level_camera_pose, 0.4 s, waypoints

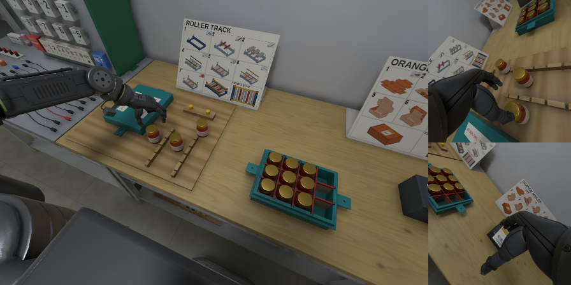R 507 341 42, 0 100 0, 14 0 99, 81, tips 13 -10 103, 18 89 104, 3 90 105, -11 90 102, -24 88 86. L -211 468 455, 1 100 0, -93 1 -37, 59, tips 13 -4 105, 20 -75 105, 5 -76 106, -8 -34 55, -18 -33 50. Base. Head 23 52. Camera 585, 0 79 61, 100 0 0
R627585260500600500514500599081t500500500i500500500m500500500r500500500l500500500 L447617364501600500407501463059t500500500i500500500m500500500r500500500l500500500 B500500500 E500500

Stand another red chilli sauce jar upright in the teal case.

L443622365500600501407501464060 E501500
